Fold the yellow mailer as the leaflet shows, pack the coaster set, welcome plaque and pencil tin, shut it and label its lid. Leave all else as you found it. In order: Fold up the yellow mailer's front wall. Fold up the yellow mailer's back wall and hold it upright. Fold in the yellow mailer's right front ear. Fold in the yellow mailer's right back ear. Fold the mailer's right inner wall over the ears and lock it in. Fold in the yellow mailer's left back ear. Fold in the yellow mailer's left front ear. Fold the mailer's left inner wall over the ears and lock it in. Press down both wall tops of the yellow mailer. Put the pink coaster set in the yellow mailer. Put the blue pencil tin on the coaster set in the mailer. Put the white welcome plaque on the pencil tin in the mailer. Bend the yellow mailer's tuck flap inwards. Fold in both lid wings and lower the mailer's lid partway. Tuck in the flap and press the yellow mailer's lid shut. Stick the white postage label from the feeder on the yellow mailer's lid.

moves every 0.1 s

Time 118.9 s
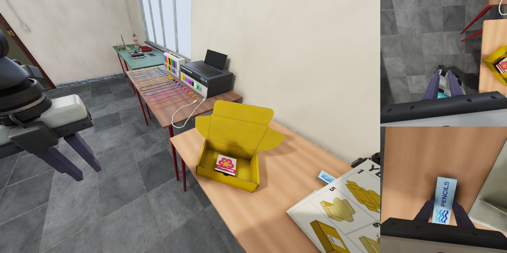C542 R663639309500600500421500439054e636540247 L441569289500600500579500561026e373516259

R493467505500498500500
R486460510500496500500
R477458517500494500500
R469463522499493500500e498488509 Le500501500
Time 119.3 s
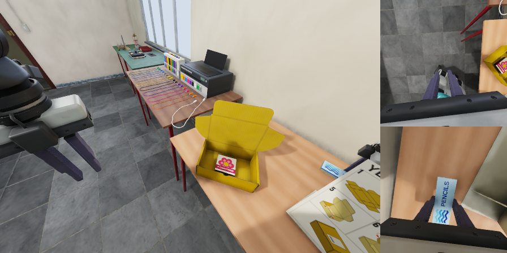C542 R658625313500600501424500436054e637536244 L441569289500600500579500561026e373516259

R462474527499492500500e495490517
R458484528500492500500e493491521
R452494518500492500500e495494515
R447498508500492501500
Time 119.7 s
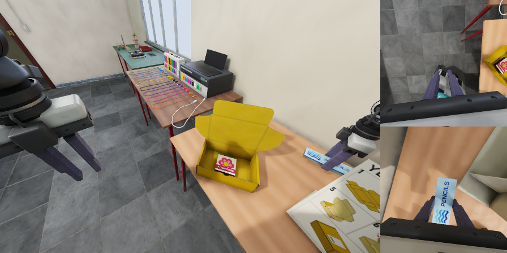C542 R638614324501600500433500426054e634531251 L441569289500600500579500561026e373516259

R446499497500492501500
R446500491500492501500
R446500489500492501500
R446500489500492501500
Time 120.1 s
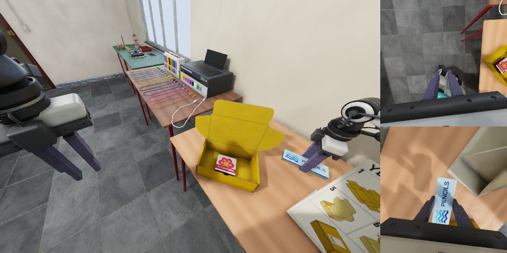C542 R614614321501600500443501418054e634531251 L441568289500600500579500561026e373516259

R446500488500492501500
R446500488500492501500e494496514
R446500489500492501500e491493519
R446500491499492501500
